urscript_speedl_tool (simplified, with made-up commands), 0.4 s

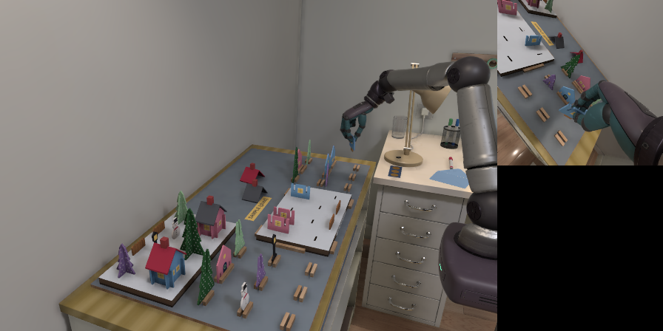R 374 481 1377, -1 100 0, -100 -1 3, 0, tips 15 37 124, 25 51 125, 6 52 125, -9 41 58, -21 41 53. Base. Camera 631, 0 39 92, 100 0 0

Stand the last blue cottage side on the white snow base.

speedl(in_tool([0.120, 0.137, -0.020, -0.02, 0.00, -0.70]), a=5)
rq_move(255)
set_thumb([0.000, 0.000, 0.000])
set_index([0.000, 0.000, 0.000])
set_middle([0.000, 0.000, 0.000])
set_ring([-0.002, 0.002, -0.001])
set_little([-0.001, 0.002, -0.004])
set_base([0.000, 0.000, 0.000])
